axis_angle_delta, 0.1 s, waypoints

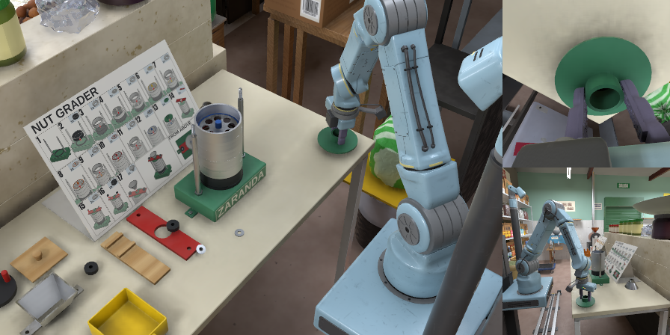R 404 -220 34, 1 0 -100, 82 -58 1, 37. Base. Camera -159 844 1091, 45 -55 -70, -78 -63 0

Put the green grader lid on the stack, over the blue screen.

position: 0.7 4.3 6.1; rotation: 0.15 0.84 0.52 0.7; gripper: 0.0
base: 0.0 0.0 0.0
